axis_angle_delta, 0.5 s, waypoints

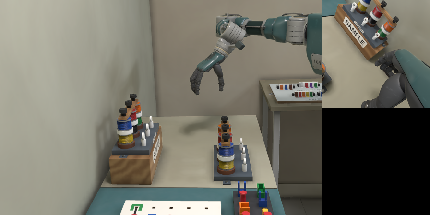R 454 -207 214, 1 0 -100, 99 -17 1, 80, tips 15 -1 124, 21 95 126, 4 94 125, -13 95 122, -28 96 106. Base. Camera 1220 1091 620, -38 -87 -30, -91 42 -6

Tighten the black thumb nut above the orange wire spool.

position: 0.0 -1.2 -0.1; rotation: 0.03 0.02 1.00 3.0; gripper: 8.0; thumb: 0.0 0.0 0.0; index: 0.0 0.0 0.0; middle: 0.0 0.0 0.0; ring: 0.0 0.0 0.0; little: 0.0 0.0 0.0
base: 0.0 0.0 0.0
